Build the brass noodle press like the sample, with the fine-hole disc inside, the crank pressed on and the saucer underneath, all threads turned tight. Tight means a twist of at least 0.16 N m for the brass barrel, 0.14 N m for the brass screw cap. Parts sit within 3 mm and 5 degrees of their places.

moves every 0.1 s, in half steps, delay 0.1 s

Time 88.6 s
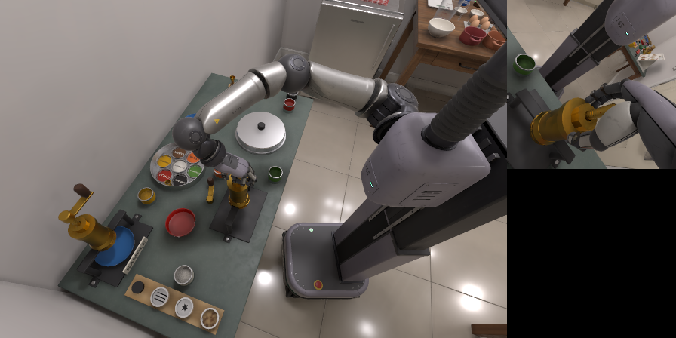C558 R494645332500600499600500504049t512508604i520569605m505570605r492534555e526595374

R503496497502360501500e524436432
R503498499502360501500e536418443
R504496501502360501500e543410459
R503498503503360499500
R503498503503360499500
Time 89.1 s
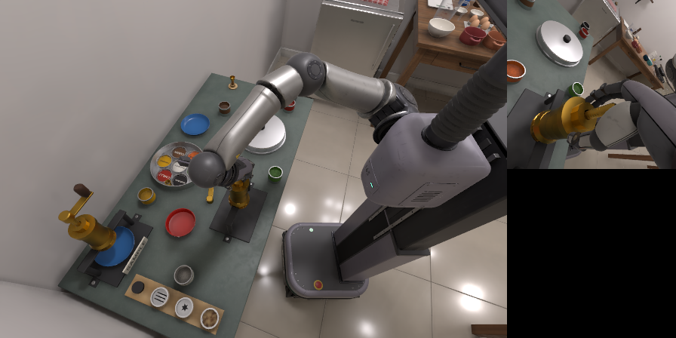C558 R494645332499600500556501583048t512508604i520569605m505570605r492534555e531583363

R502498501503360499500
R503498499500360500500
R503498499500362500500
R503498499500362500500
R503498499500362500500
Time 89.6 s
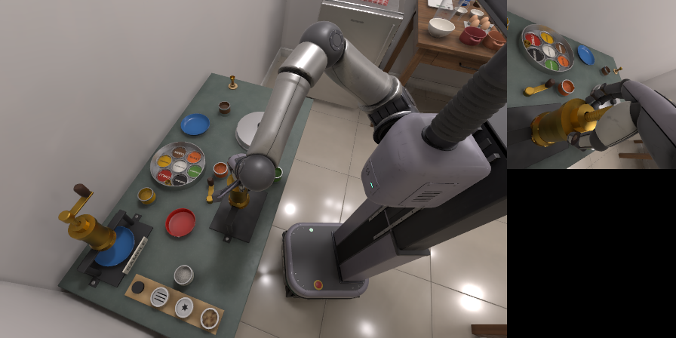C558 R494645332500600500448500586048t512508604i520569605m505570605r492534555e539570376

R503498499500360500500
R503498497500360500500
R503498499500360500500
R503498499502362501500
R503498499502368501500e519554601
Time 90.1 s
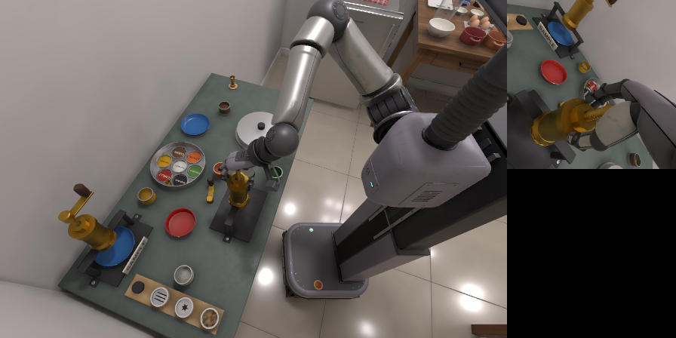C558 R494644332501600500400501499048t512508604i520569605m505570605r492534555e545573400

R501498498499376502500
R499498497499392502500
R498498499499416502500
R499498497499434502500e491554529
R501498496499450502500e483578528
